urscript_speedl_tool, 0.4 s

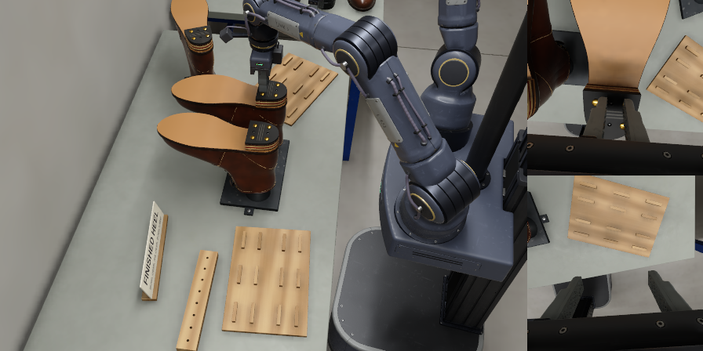R 134 897 1308, 0 100 -1, 27 1 96, 82. L -9 934 1066, 0 100 1, 15 -1 99, 20. Base. Camera 1189, -1 77 63, 100 1 0

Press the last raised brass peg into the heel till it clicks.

speedl(in_tool([0.000, 0.000, 0.000, 0.00, 0.00, 0.00]), a=5) # right
rq_move(65) # right
speedl(in_tool([-0.022, 0.002, -0.128, 0.00, -0.01, 0.00]), a=5) # left
rq_move(139) # left
set_base([0.000, 0.000, 0.000])
